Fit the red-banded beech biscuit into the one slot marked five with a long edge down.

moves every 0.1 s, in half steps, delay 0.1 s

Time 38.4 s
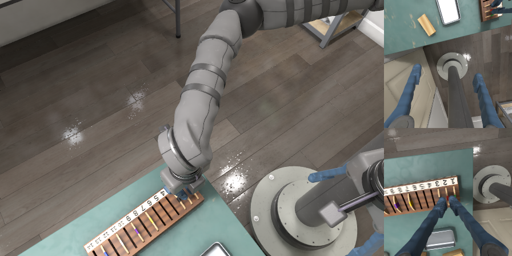C560 R500679306501600500579499561006e530609384 L564628280500600500478500598124e609559210

hold
R498508500
R498516500
R498520500
R500520500
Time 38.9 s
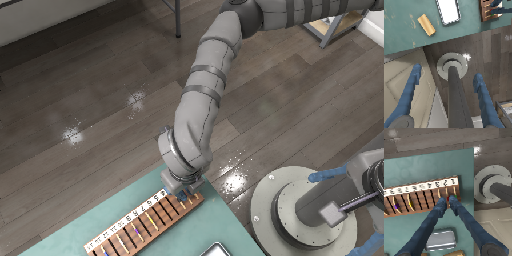C560 R500680306500600500579500561006e530610384 L564628280500600500478500598124e609559209

R500520500
R500520500
R500516500
R500512500
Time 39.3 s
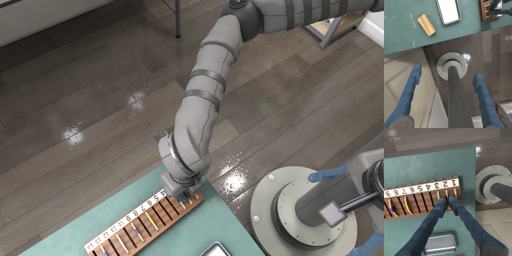C560 R500684306500600500579500561006e531612383 L564628280500600500478500598124e609559209

R500508500
R500506500
hold
hold
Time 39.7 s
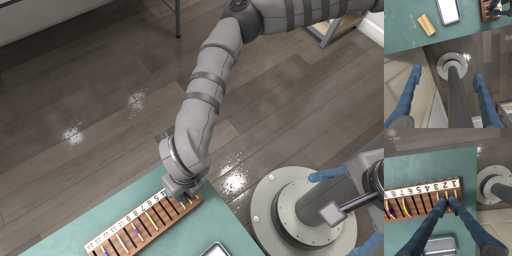C560 R500685306500600500579500561006e531613383 L564628280500600500478500598124e609559209

R500500500500500500494
hold
hold
hold
hold
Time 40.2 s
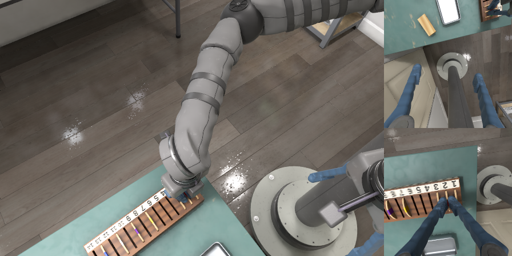C560 R500686306500600500579500561002e531613383 L564628280500600500478500598124e609559209

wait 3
R500494500
R500486500
R500472500
R498460498
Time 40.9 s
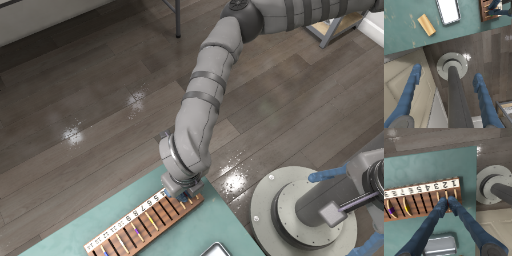C560 R500684306500600500579500561002e531612383 L564628280500600500478500598124e609559209

R491454492500500500500
R480456484
R466470474
R457486466
